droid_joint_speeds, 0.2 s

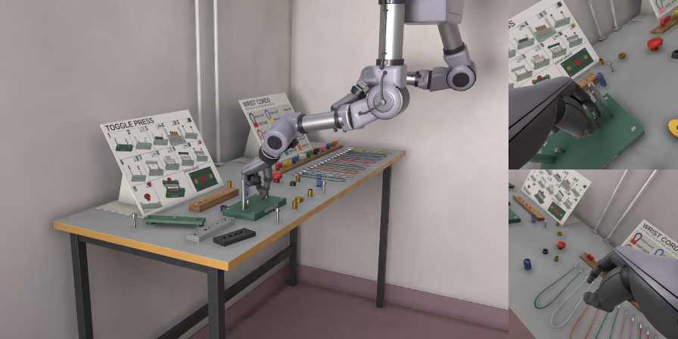R joints -23 22 119 31 -57 -5, 352 -299 181, -3 14 -99, 97 26 0, 7, tips 15 31 124, 22 62 126, 5 43 74, -11 40 66, -27 37 59. L joints -7 -2 85 19 -44 -17, 413 201 48, -3 -17 -98, -98 18 0, 0, tips 15 -37 124, 21 -54 125, 5 -44 69, -12 -41 61, -27 -38 55. Torso joints 674. Base. Camera -374 1612 496, 49 -84 -23, -87 -50 0

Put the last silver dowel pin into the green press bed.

[0.00, 0.00, 0.00, 0.00, 0.00, 0.00, 0.93, 0.000, 0.000, 0.000, 0.000, 0.000, 0.000, 0.000, 0.000, 0.000, 0.000, 0.000, 0.000, 0.000, 0.000, 0.000, 0.01, 0.00, -0.07, 0.02, 0.06, -0.03, 1.00, 0.000, 0.000, 0.000, 0.000, 0.000, 0.000, 0.000, 0.000, 0.000, 0.000, 0.000, 0.000, 0.000, 0.000, 0.000, 0.000, 0.000, 0.000, 0.00]
